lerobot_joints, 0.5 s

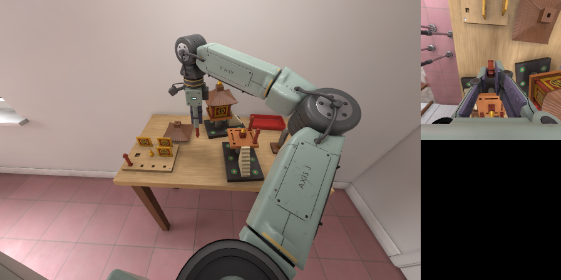R joints 24 111 -77 94 -67 100 -34, 664 233 201, 0 1 -100, 94 33 0, 15. Torso joints 612. Base. Camera 234 27 547, 69 24 -68, 33 -94 0
{"j1.pos": 23.5, "j2.pos": 111.5, "j3.pos": -77.1, "j4.pos": 94.4, "j5.pos": -67.1, "j6.pos": 99.9, "j7.pos": -34.1, "grip.pos": 12, "t1.pos": 612.1, "forward.pos": 0.0, "left.pos": 0.0, "turn_left.pos": 0.0}

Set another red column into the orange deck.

{"j1.pos": 31.1, "j2.pos": 110.7, "j3.pos": -76.2, "j4.pos": 84.2, "j5.pos": -70.3, "j6.pos": 105.0, "j7.pos": -53.2, "grip.pos": 11, "t1.pos": 612.0, "forward.pos": -0.1, "left.pos": -0.1, "turn_left.pos": 0.0}
